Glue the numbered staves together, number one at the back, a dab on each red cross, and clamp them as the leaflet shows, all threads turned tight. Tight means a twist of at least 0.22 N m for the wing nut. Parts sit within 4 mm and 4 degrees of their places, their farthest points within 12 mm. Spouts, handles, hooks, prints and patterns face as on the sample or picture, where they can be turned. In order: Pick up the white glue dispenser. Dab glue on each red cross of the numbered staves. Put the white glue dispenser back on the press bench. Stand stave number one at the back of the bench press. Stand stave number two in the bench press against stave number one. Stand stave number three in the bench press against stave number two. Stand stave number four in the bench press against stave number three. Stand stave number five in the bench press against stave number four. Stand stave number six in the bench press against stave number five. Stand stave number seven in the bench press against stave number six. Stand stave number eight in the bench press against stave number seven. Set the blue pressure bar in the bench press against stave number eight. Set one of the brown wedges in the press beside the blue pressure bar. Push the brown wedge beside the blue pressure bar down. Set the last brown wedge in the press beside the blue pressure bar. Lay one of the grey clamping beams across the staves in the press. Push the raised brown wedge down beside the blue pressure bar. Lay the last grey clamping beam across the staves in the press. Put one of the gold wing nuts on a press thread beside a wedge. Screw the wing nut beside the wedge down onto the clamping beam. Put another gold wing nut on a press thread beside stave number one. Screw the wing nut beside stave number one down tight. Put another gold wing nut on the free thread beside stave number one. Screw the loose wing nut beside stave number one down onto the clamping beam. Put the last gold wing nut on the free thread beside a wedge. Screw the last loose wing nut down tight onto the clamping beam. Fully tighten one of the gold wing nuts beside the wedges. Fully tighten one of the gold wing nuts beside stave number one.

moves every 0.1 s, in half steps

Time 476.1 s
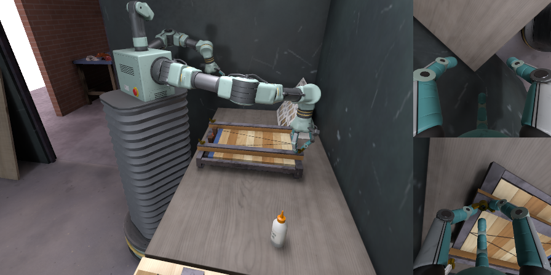C529 R598633469500600500404500529028t500482646i526508648m482510647e531561448 L511607636522597510452519415100t500558647i551471646m450471647e434533659

Ri479500493
R494496491501502498500t500497501i478500493
R493496490501478498500i477501493
R490496490500454500500i476501492
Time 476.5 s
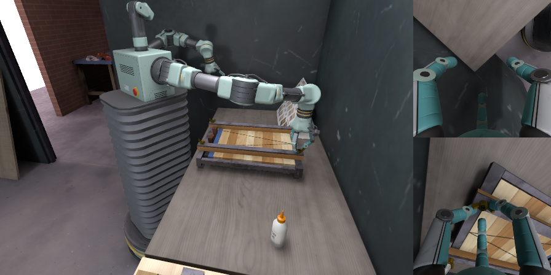C529 R597633469500600500403500524027t500481646i524508648m482510647e531561447 L511607636522597510452519415100t500558647i551471646m450471647e434533659

R490494490500438500500t500497501i476501492
R490488493500440500500i477501491
R494466495501460498500i480501492
R496444499i484500493
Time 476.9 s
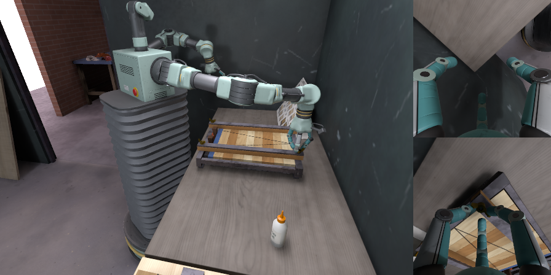C529 R596632467500600500401499488024t500477647i512512646m482510647e529560446 L511606636522597510452519415100t500558647i551471646m450471647e434533659

R496448502t500501499i487500493
R493470502t500502499i496497498
Ri512499505
Rt500501500i515499507
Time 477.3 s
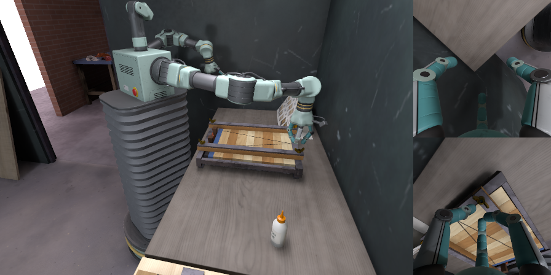C529 R596626467500600500401500487019t500479647i504511642m482510647e529559445 L510606636522597510452519415100t500558647i551471646m450471647e434533659

Rt500501500i513500505
hold
R493490500t500497500i507502501m497502500
R481454496t500488500i513506500m490506500
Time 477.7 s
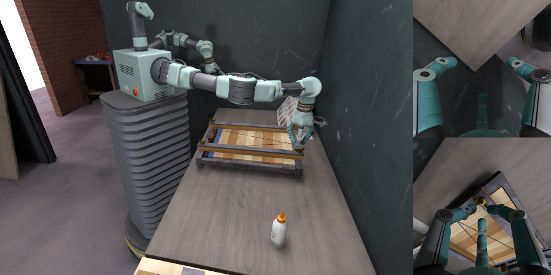C529 R596626467500600500401500487025t500479647i517511647m482510647e529559445 L511607636522597510452519415100t500558647i551471646m450471647e434533659

R468414489t500480500i519510500m483510500
R455392484t500475500i522513500m478513500
R443392480t500474500i524514500m476514500
R429402475
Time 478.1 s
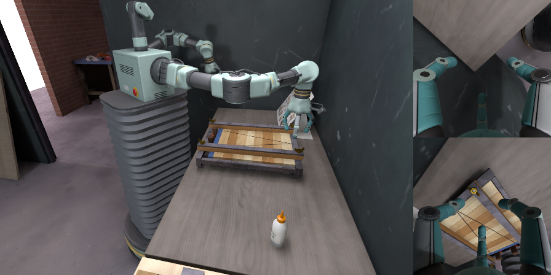C529 R589609465501600500401501487078t500452647i540523647m460523647e523555439 L510606636522597510452519415100t500558647i551471646m450471647e434533659

R418412470e450486456
R406432466e441492452
R400450464
R406472466m499501500
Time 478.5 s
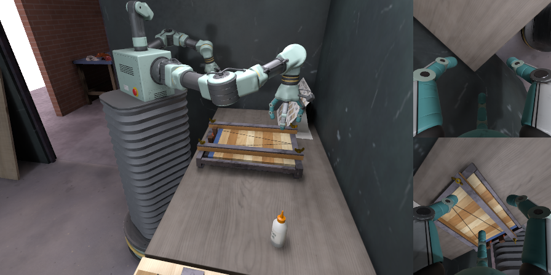C529 R573595458501600500401501487099t500443647i550529647m450528647e510553429 L511606636522597510452519415100t500558647i551471646m450471647e434533659

R421486469
R450494483
hold
hold
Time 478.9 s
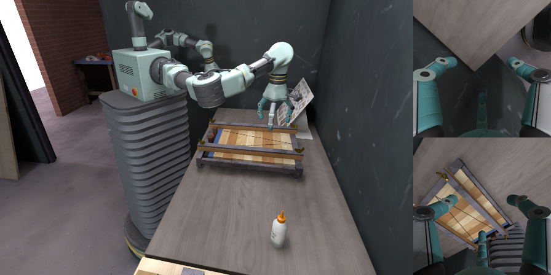C529 R562594454501600500401501487099t500443647i550529647m450529647e501552423 L510606636522597510452519415100t500558647i551471646m450471647e435533659

hold
hold
hold
hold
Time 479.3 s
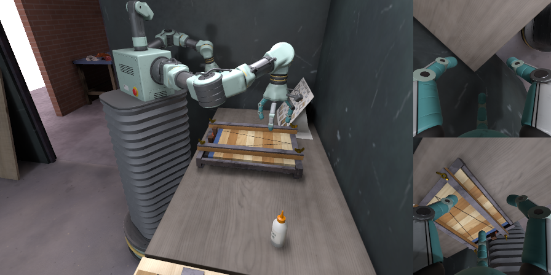C529 R563594454500600500401500487099t500443647i550529647m450529647e501552423 L511607636522597510452519415100t500558647i551471646m450471647e435533659

hold
hold
hold
hold
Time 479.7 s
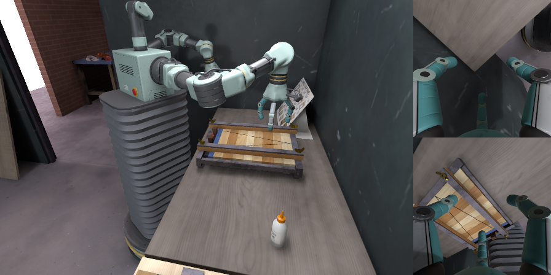C529 R563594454500600500401500487099t500443647i550529647m450529647e501552423 L511606636522597510452519415100t500558647i551471646m450471647e435533659

hold
hold
hold
hold
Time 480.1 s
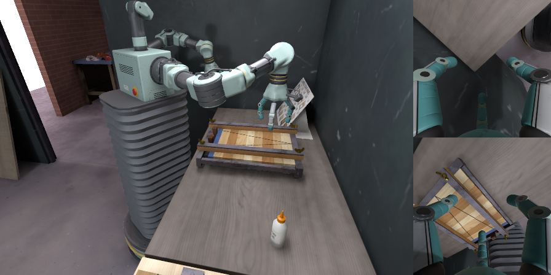C529 R563594454500600500401500487099t500443647i550529647m450529647e501552423 L511606636522597510452519415100t500558647i551471646m450471647e435533659

done
